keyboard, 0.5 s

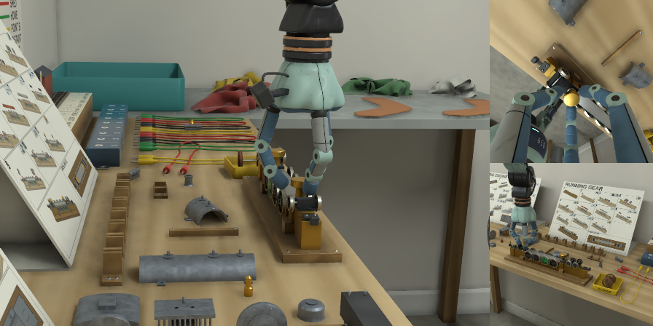R 77 222 856, 0 100 0, -37 0 93, 30, tips 0 -23 147, 20 11 147, -20 11 147. Base. Camera 304, 1 23 97, 100 -3 0

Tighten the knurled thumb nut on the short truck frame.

> w1 q60
